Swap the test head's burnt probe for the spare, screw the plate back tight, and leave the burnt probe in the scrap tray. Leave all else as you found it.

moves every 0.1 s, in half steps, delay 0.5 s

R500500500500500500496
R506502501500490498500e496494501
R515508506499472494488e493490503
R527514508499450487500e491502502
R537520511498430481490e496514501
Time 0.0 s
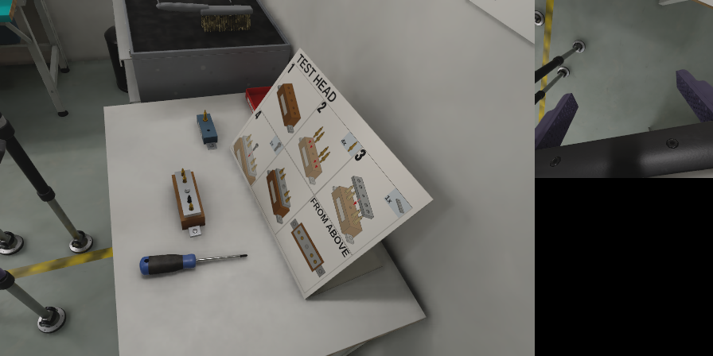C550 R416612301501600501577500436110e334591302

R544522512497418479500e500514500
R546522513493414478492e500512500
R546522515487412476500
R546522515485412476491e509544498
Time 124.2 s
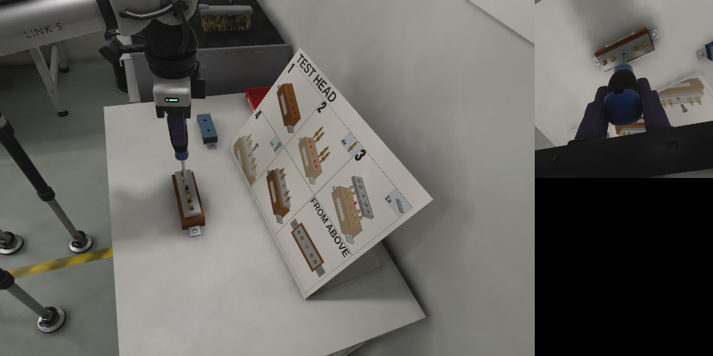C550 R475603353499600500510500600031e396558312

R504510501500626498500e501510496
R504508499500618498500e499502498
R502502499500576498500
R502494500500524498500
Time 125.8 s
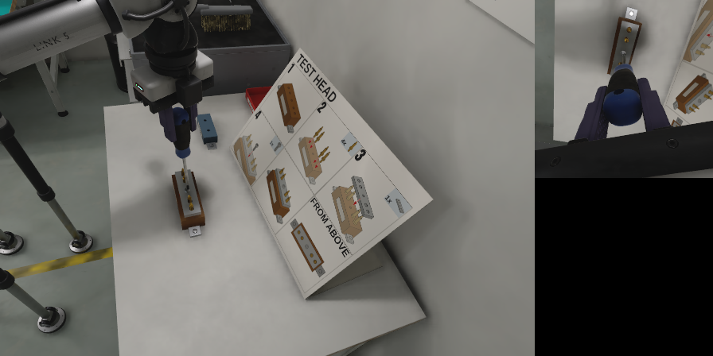C550 R475603354500600500553500585031e399566310

R502500499498378500500e501496502
R502498499498378500500e504504501
R502500500498378500500e504502501
R502500500500378502500e504504501
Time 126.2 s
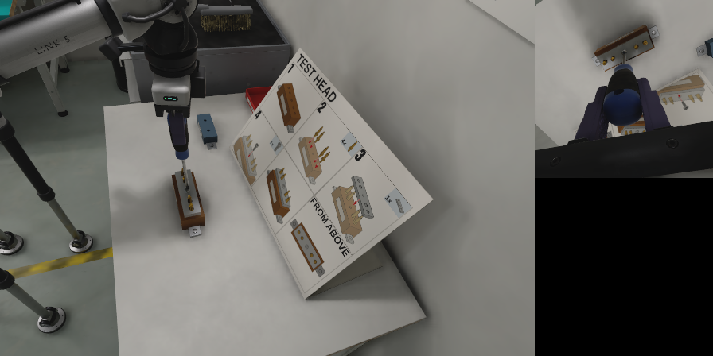C550 R475603353500600500469500595031e399566310

R502500500498376501500e500492502
R502500500500376500500e502500500
R501498502500378500500e500500500
R501500502500378500500e500502500
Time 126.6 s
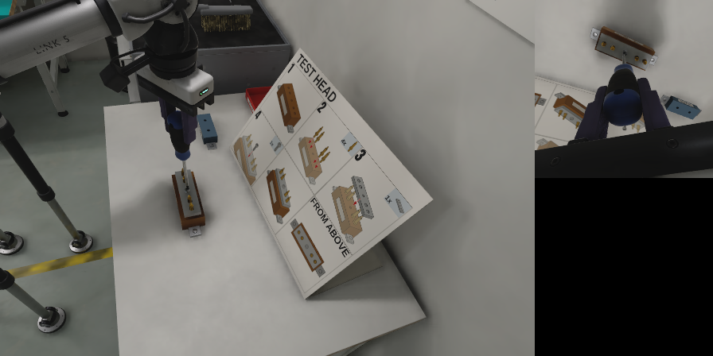C550 R475603353500600500407500538031e399566310

R501500502498378500500e502502500
R500500502498386500500e498492501
R500508502500426500500e496492501
R500512500500470500500
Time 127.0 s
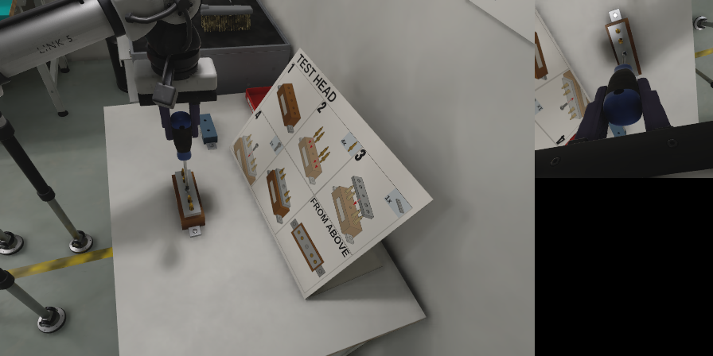C550 R476603353500600500411500453031e399566310

R502512500
hold
hold
R500510498502548499500e494490501
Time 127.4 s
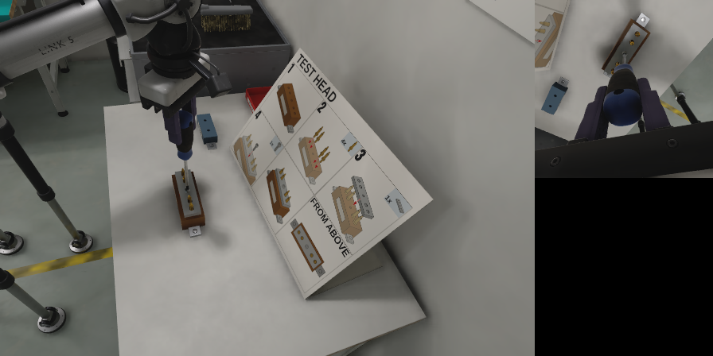C550 R476603353500600500473500404031e399565311

R501510496502598499500e487476503
R501510496502622499500e485468505
R500510498500624500500e486468507
R500510500500624500500e493488503
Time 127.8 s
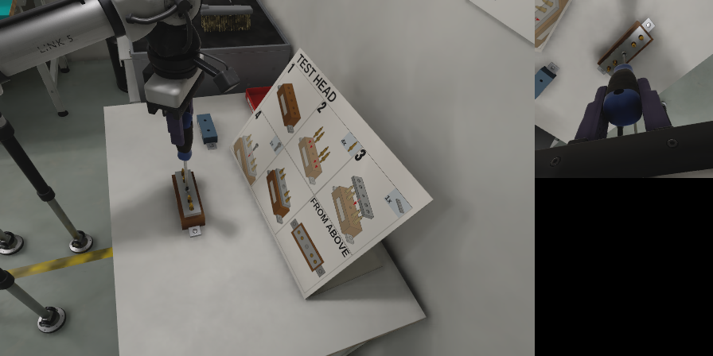C550 R476603354500600500479500402031e399565311

R500510500500626498500e496496501
R500510498502626499500e496498499
R500510498502626499500e497502497
R500510500502624499500e497506495
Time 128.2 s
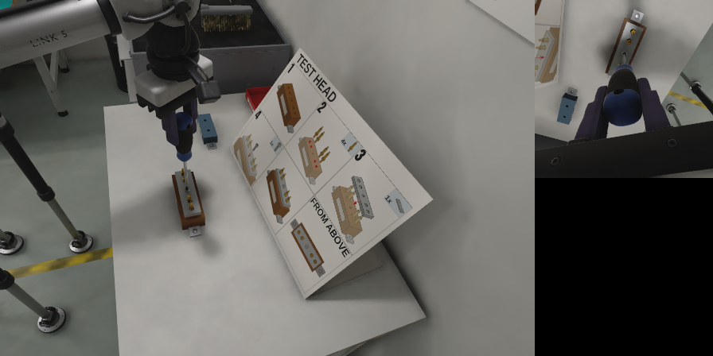C550 R475603353500600500425500434031e397559312

R500510500500624498500e499508496
R500510502500624498500e499504498
R500510500502626499500e499506498
R502510500502626499500e499504498
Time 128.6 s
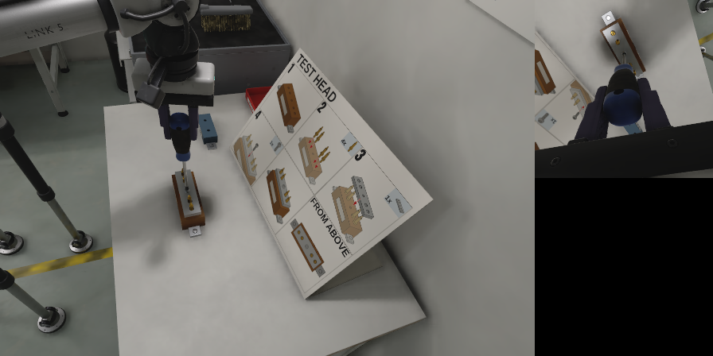C550 R475603353500600500401500515031e396558312

R502510500502626499500e499508496
R501510502500624498500e501508496
R501510502500624498500e499508496
R501510502500626498500e496494501
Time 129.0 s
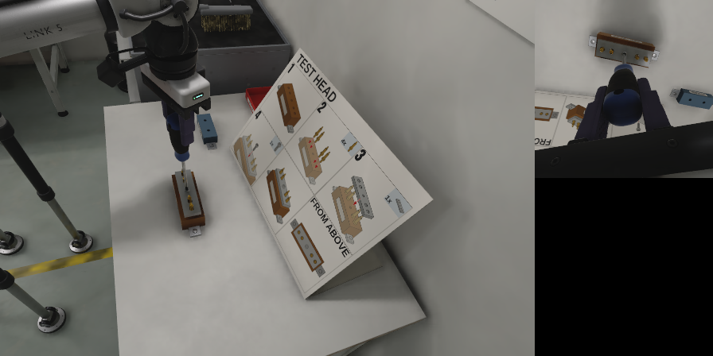C550 R475603353499600500447500585031e396558312

R504510501500626498500e499504498
R504510501500626498500e499504498
R504510501500624498500e503510497
R504510501500624498500e498500500
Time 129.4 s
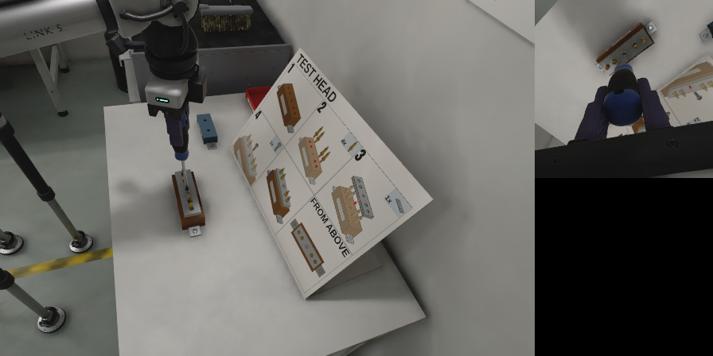C550 R475604353499600500531500595031e396558312

R504508499500618498500e501510496
R502502499500578498500e501510496
R502496499500524498500
R500494498500460498500
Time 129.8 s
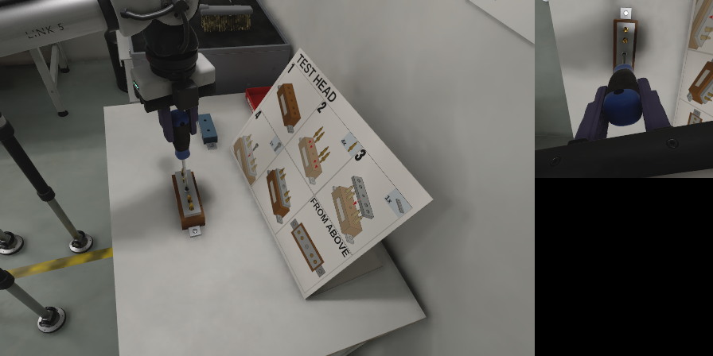C550 R475604354499600500593501537031e396558312

R498494500500410498500e506520493
R498498500498384500500e505518495
R498500500498378501500
R498500500498378501500e512530494
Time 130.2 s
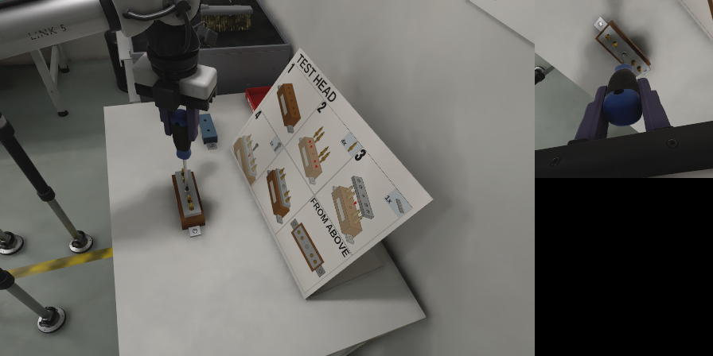C550 R475604354499600500596501473031e397559312

R499500498500378502500e507520496
R499500498500378502500e499502498
R500500498500378500500e500506498
R500500498498378500500e496492501
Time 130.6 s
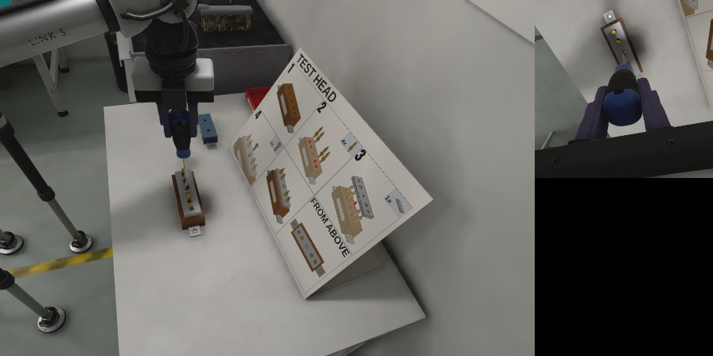C550 R475603354500600500594500535031e398564311

R500500498498378500500e500502500
R500500498498378500500e498492501
R502500499500378502500e500500500
R502500499500378502500e504508499
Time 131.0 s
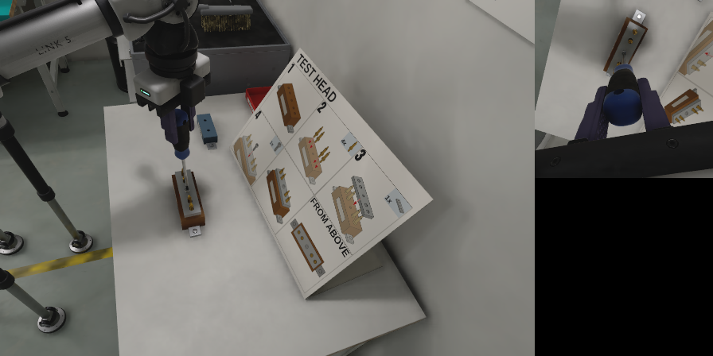C550 R475603353500600500534500594031e399567310

R502500499500376500500e500500500
R502500499500376500500e500500500
R502498500498378500500e498492501
R502500500498378500500e502502500
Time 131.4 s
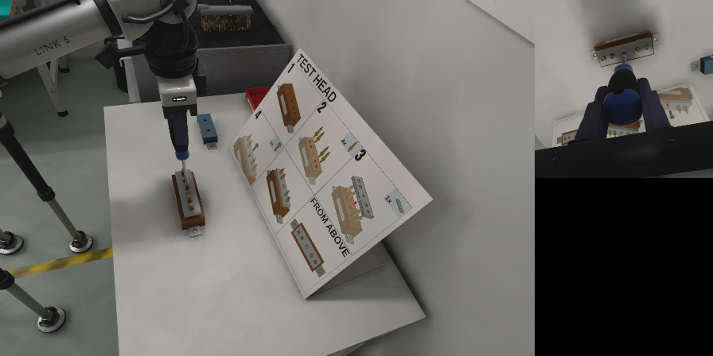C550 R475603353500600500450500587031e399566310

R502500500498378500500e502502500
R501500502500378500500e502500500
R501498502500378500500e504504501
R500500502500378500500e501496502
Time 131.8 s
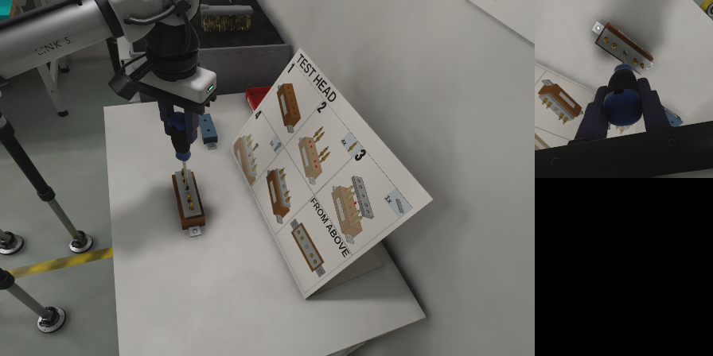C550 R475603353500600500401500517031e399566310

R500502502498386500500e500500500
R500506502498426500500
R500514500500470500500
R502512499500494500500
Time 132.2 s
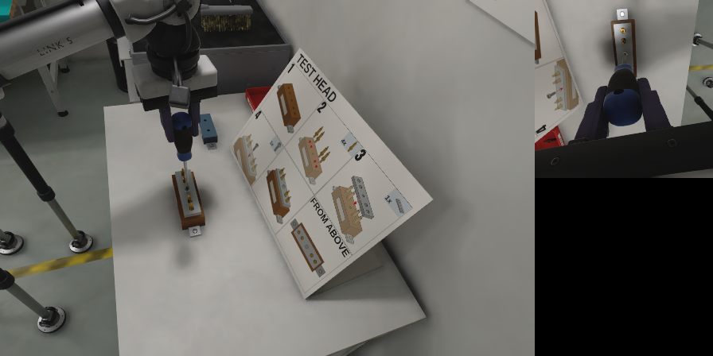C550 R476603353500600500423500436031e399566310

hold
R502510500
hold
R502510500500508500500e496496499
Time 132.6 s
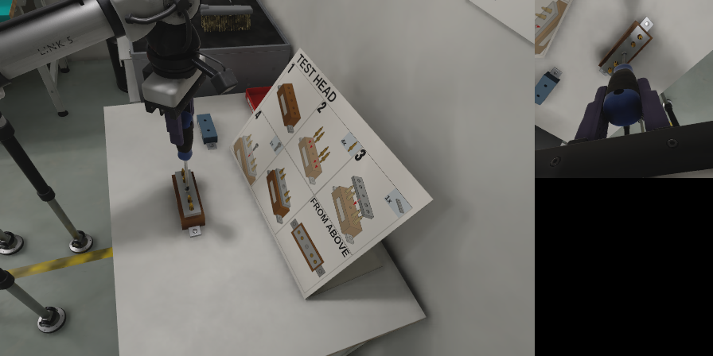C550 R476604353500600500477500403031e400567310

R502510499500550500500e492488500
R500510498500594500500e487476503
R500510498502618499500e485470505
R500510498502624499500e482464506
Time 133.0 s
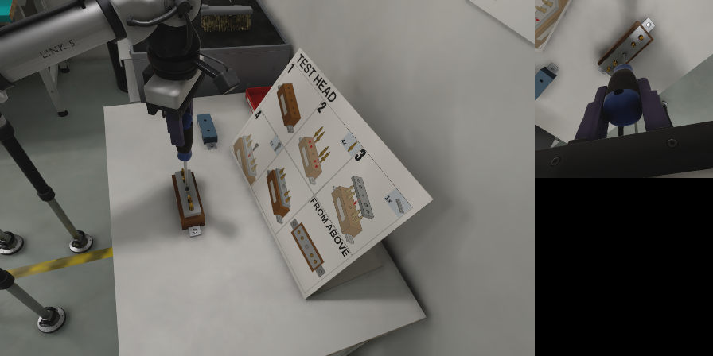C550 R476604353500600500479500402031e400567310

R500510498502626499500e484466507
R500510498500626500500e494490501
R500510500500624498500
R500510500502624499500e497502497
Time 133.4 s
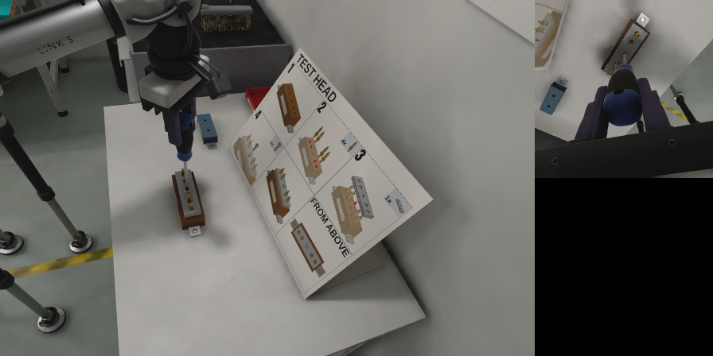C550 R476604353500600500440500420031e398563311

R500510500502626499500e494500499
R500510500502626499500e499506498
R500510500500624498500e497504497
R500510500500624498500e499508496
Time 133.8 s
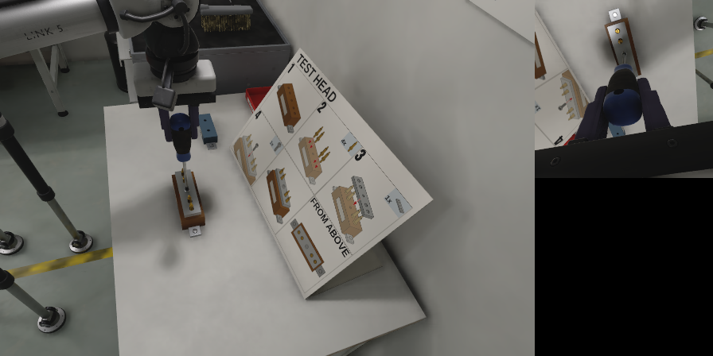C550 R475604353500600500400500494031e396558312

R502510500502626499500e499508496
R501510502502626499500e499508496
R501510502500626498500e499502498
R501510502500624498500e499504498
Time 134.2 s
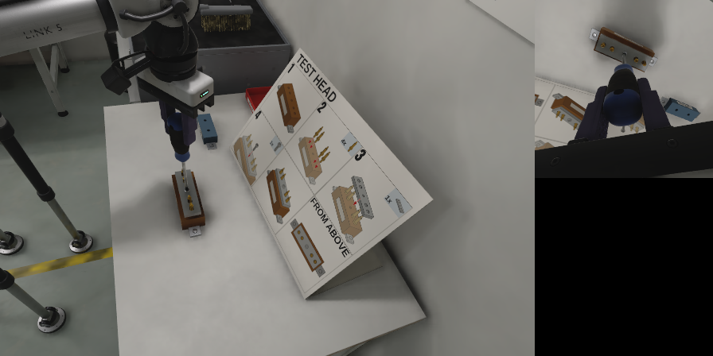C550 R475604353499600500431500572031e396558312

R502510500500624498500e499504498
R504510501500626498500e498500500
R504510501500626498500e499504498
R504510501500624498500e499502498
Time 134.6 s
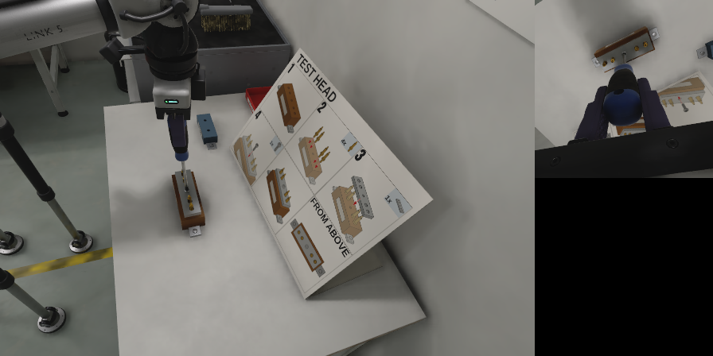C550 R475604353499600500511500599031e396558312

R504510501500624498500e499508496
R504508499500618498500e496496501
R502502499500578498500e495490503
R502496499500524498500
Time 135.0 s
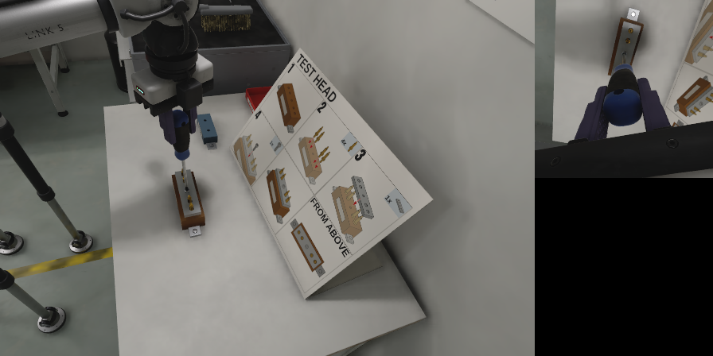C550 R475604354499600500583501555031e396558313

R500494500500460498500
R498494500498410500500e508528492
R498498500498384500500e508528492
R498500500500378500500e506522493
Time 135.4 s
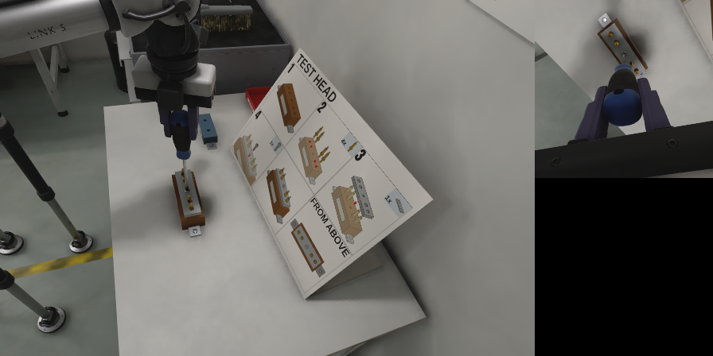C550 R475604354499600500597501477031e396557313

R498500500500378502500
R499500498498378501500e512530494
R500502498498378501500e509524496
R499500498500378502500e499504498
